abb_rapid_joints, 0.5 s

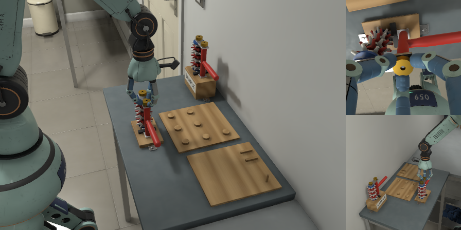R joints -3 3 127 0 41 131, 346 17 155, 1 0 -100, -61 -79 -1, 20, tips 0 -18 146, 15 9 146, -16 8 146. Torso joints 274. Base. Camera 172 -846 771, 23 76 -61, 96 -29 0
MoveAbsJ [-2.6,3.5,126.7,-0.3,41.5,130.5], vmax, fine, tool0;
g_MoveTo 19.8;
Set_thumb [0.0,-18.0,146.4];
Set_index [15.4,9.0,146.1];
Set_middle [-15.8,8.4,146.4];
Set_torso [273.6];
Set_base [0.0,0.0,0.0];

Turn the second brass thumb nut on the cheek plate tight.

MoveAbsJ [-2.8,3.3,126.6,-0.4,41.6,136.3], vmax, fine, tool0;
g_MoveTo 30.6;
Set_thumb [0.0,-22.4,146.9];
Set_index [19.6,10.9,146.4];
Set_middle [-20.9,10.8,146.9];
Set_base [-0.1,0.1,0.0];
